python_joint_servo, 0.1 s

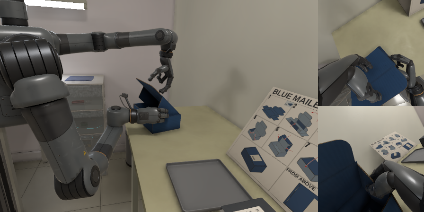R joints 9 12 -53 96 -72 -76 158, 550 -27 92, 93 27 -26, 32 -92 23, 0, tips 19 38 123, 24 55 126, 6 51 124, -14 43 57. L joints 85 42 -67 83 98 -101 53, 560 61 204, -69 7 -72, -72 6 69, 72, tips 17 -3 124, 28 -91 125, 6 -91 125, -13 -40 67. Torso joints 623. Base. Camera 74 -711 407, 52 79 -32, 84 -53 4
right.servo_j([0.151, 0.216, -0.928, 1.677, -1.249, -1.323, 2.761])
right.gripper.move(0.000)
right.move_thumb(0.019, 0.038, 0.123)
right.move_index(0.024, 0.055, 0.126)
right.move_middle(0.006, 0.051, 0.124)
right.move_ring(-0.014, 0.043, 0.057)
left.servo_j([1.492, 0.731, -1.162, 1.440, 1.705, -1.759, 0.928])
left.gripper.move(0.072)
left.move_thumb(0.017, -0.003, 0.124)
left.move_index(0.028, -0.091, 0.125)
left.move_middle(0.006, -0.091, 0.125)
left.move_ring(-0.013, -0.040, 0.067)
torso.move(0.623)
base.move(0.000, 0.000, 0.000)

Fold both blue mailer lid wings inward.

right.servo_j([0.153, 0.217, -0.926, 1.664, -1.225, -1.306, 2.751])
right.move_thumb(0.020, 0.060, 0.113)
right.move_index(0.023, 0.037, 0.118)
right.move_middle(0.006, 0.041, 0.118)
right.move_ring(-0.013, 0.043, 0.057)
left.servo_j([1.490, 0.728, -1.162, 1.430, 1.702, -1.755, 0.923])
left.move_index(0.027, -0.092, 0.125)
